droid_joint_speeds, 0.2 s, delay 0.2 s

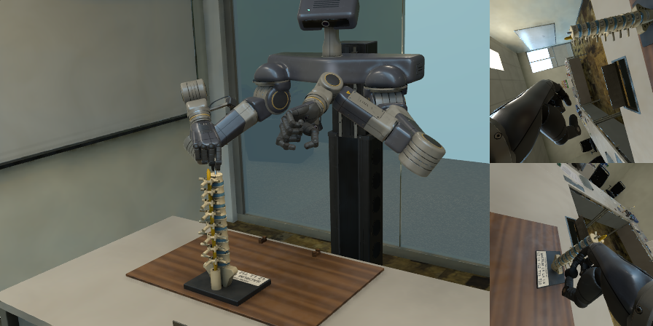R joints 23 68 -39 85 65 -98 -13, 540 -86 308, -1 0 -100, 57 82 -1, 7, tips 19 31 107, 18 62 109, 6 45 63, -10 43 56, -22 42 51. L joints 41 78 -58 116 29 -93 -17, 548 212 405, 61 61 -50, -71 70 0, 10, tips 18 -29 107, 17 -65 108, 6 -43 74, -10 -40 66, -21 -39 60. Torso joints 558. Base. Camera 1765 1023 780, -75 -61 -27, -62 78 -6

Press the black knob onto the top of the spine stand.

[-0.50, 0.46, 0.02, -0.91, -0.10, 0.24, -0.10, 1.00, 0.000, 0.000, 0.000, 0.000, 0.000, 0.000, 0.000, 0.000, 0.000, 0.000, 0.000, 0.000, 0.000, 0.000, 0.000, 0.00, 0.00, 0.00, 0.00, 0.00, 0.00, 0.00, 0.89, 0.000, 0.000, 0.000, 0.000, 0.000, 0.000, 0.000, 0.000, 0.000, 0.000, 0.000, 0.000, 0.000, 0.000, 0.000, 0.000, 0.000, 0.000, 0.00]
